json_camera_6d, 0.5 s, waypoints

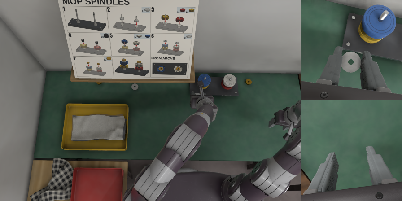R 550 107 1182, 0 33 94, -98 -18 7, 49. L 217 -26 1267, -2 -31 95, 100 -2 1, 33. Base. Camera 1287, -1 -32 -95
{"right": {"position": [0.550, 0.107, 1.182], "rotation": [-0.190, 0.927, -0.324, -0.982, -0.178, 0.066], "gripper": 0.049}, "left": {"position": [0.217, -0.026, 1.267], "rotation": [-0.015, -0.950, -0.312, 1.000, -0.020, 0.012], "gripper": 0.033}, "base": [0.000, 0.000, 0.000]}

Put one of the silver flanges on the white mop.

{"right": {"position": [0.550, 0.107, 1.182], "rotation": [-0.190, 0.927, -0.324, -0.982, -0.178, 0.065], "gripper": 0.049}, "left": {"position": [0.355, -0.079, 1.232], "rotation": [0.148, -0.935, -0.324, 0.983, 0.176, -0.059], "gripper": 0.000}, "base": [0.000, 0.000, 0.000]}
